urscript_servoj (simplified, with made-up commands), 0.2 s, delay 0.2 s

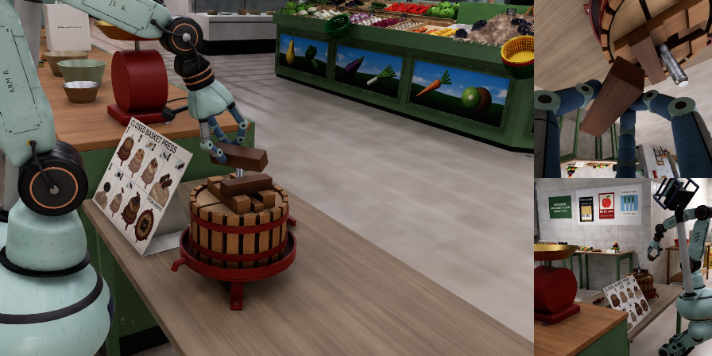R joints 3 -28 133 -1 42 -37, 311 -22 363, 40 -4 -92, 76 57 31, 23, tips 0 -34 147, 8 10 141, -6 10 142. Torso joints 211. Base. Camera -83 -974 701, 42 83 -37, 90 -44 4
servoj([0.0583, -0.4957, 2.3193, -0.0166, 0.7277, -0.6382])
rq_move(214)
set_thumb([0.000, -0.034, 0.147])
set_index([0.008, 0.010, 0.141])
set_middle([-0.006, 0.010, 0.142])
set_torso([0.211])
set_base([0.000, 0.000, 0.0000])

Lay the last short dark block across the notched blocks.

servoj([-0.3390, -0.3781, 2.1607, -0.2473, 0.8953, -0.8571])
rq_move(240)
set_thumb([0.000, -0.008, 0.136])
set_index([0.010, -0.006, 0.137])
set_middle([-0.007, -0.009, 0.137])
